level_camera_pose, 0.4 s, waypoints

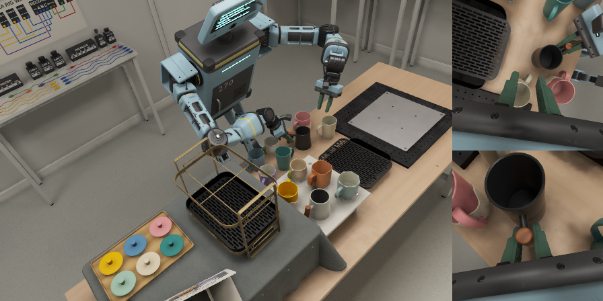R 134 1183 1242, 57 82 0, 2 -1 -100, 18. L 287 1012 1241, -26 94 -23, -73 -3 69, 30. Base. Camera 1237, -11 69 71, 99 16 0
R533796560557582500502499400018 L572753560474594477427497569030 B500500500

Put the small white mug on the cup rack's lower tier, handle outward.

R522769551556583504508499400000 L562757559469595491464497593030
